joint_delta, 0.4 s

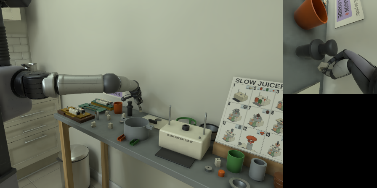R joints 92 62 71 70 -93 -33 -20, 618 -404 888, 15 -34 -93, 91 42 0, 5, tips 13 26 104, 13 52 105, 6 36 58, -8 34 51. Torso joints 764. Base. Camera -530 -792 1331, 91 30 -28, 32 -95 2

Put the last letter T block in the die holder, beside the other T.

R615554539625610354306495t501514495i502487495m500500497r500500498 B500500500
